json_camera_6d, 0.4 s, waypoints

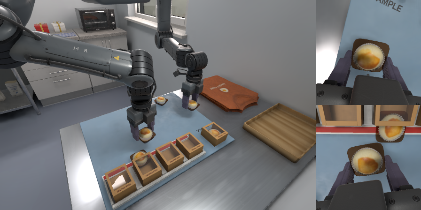R -56 103 595, -1 81 59, -73 40 -55, 61. L 155 -10 753, -1 80 60, -74 40 -55, 61. Base. Camera 532, 1 -80 -59
{"right": {"position": [-0.056, 0.103, 0.595], "rotation": [0.679, 0.439, -0.589, -0.734, 0.396, -0.551], "gripper": 0.061}, "left": {"position": [0.155, -0.010, 0.753], "rotation": [0.677, 0.442, -0.589, -0.736, 0.398, -0.547], "gripper": 0.061}, "base": [0.000, 0.000, 0.000]}

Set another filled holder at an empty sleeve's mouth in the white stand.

{"right": {"position": [-0.058, 0.104, 0.591], "rotation": [0.679, 0.439, -0.589, -0.734, 0.395, -0.552], "gripper": 0.058}, "left": {"position": [0.152, -0.008, 0.750], "rotation": [0.676, 0.443, -0.589, -0.737, 0.397, -0.547], "gripper": 0.057}, "base": [0.021, -0.061, -0.169]}
